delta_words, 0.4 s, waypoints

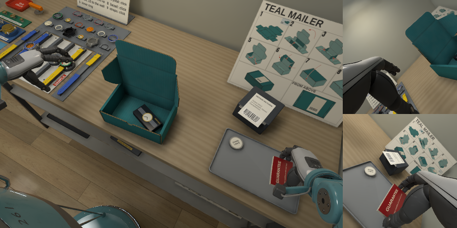R 318 547 156, 1 100 1, 35 -2 94, 78, tips 15 0 125, 21 93 125, 4 93 125. L -331 499 439, 34 87 37, -58 50 -64, 96, tips 15 12 123, 22 -104 125, 4 -106 125. Base. Camera 652, 3 86 52, 100 -4 0

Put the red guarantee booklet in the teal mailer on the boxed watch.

R left 145 up 4 away 54 ccw 18 close 14t500504500i500498500m500499500 L right 0t500500500i500498500m500500500 B500500500
